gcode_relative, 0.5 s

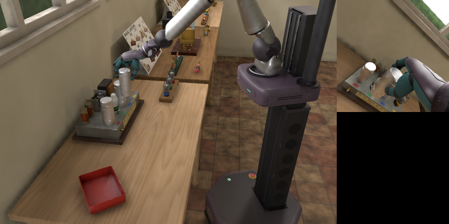R 656 -103 1074, 32 -8 -94, 91 -24 33, 49, tips 15 13 124, 24 77 125, 5 78 125, -10 42 56, -22 42 51. Base. Camera 678 1141 1641, -14 -84 -53, -98 18 -2

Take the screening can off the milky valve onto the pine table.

G91 G1 X-35.1 Y22.2 Z-109.0 A-0.1 B-0.1 C1.1 S34.5
